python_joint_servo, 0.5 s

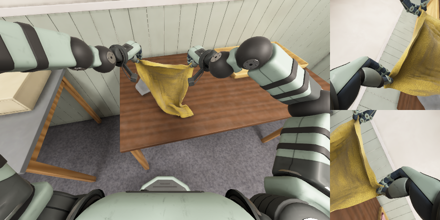R joints 96 40 115 111 72 39 -61, 583 -112 309, 52 -2 -85, 78 40 47, 0, tips 13 31 105, 19 43 106, 3 41 107, -11 38 102. L joints 158 13 16 113 -2 18 -34, 595 112 321, 54 -4 -84, -74 46 -50, 1, tips 12 -32 105, 17 -46 106, 1 -46 106, -11 -39 102. Torso joints 699. Base. Head 0 55. Camera 127 -1 621, 57 0 -82, 0 -100 0
right.servo_j([1.671, 0.704, 2.011, 1.945, 1.265, 0.679, -1.057])
right.gripper.move(0.000)
right.move_thumb(0.013, 0.031, 0.105)
right.move_index(0.019, 0.043, 0.106)
right.move_middle(0.003, 0.041, 0.107)
right.move_ring(-0.011, 0.038, 0.102)
left.servo_j([2.757, 0.224, 0.276, 1.970, -0.027, 0.317, -0.593])
left.gripper.move(0.001)
left.move_thumb(0.012, -0.032, 0.105)
left.move_index(0.017, -0.046, 0.106)
left.move_middle(0.001, -0.046, 0.106)
left.move_ring(-0.011, -0.039, 0.102)
torso.move(0.699)
base.move(0.000, 0.000, 0.000)
head.move(0.001, 0.961)

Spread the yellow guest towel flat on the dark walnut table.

right.servo_j([1.772, 0.690, 2.001, 1.855, 1.161, 0.705, -1.138])
right.move_thumb(0.017, 0.068, 0.085)
right.move_index(0.015, 0.023, 0.095)
right.move_middle(0.005, 0.027, 0.099)
left.servo_j([2.834, 0.180, 0.314, 1.923, 0.078, 0.370, -0.457])
left.gripper.move(0.000)
left.move_thumb(0.018, -0.071, 0.083)
left.move_index(0.016, -0.024, 0.095)
left.move_middle(0.004, -0.034, 0.100)
torso.move(0.701)
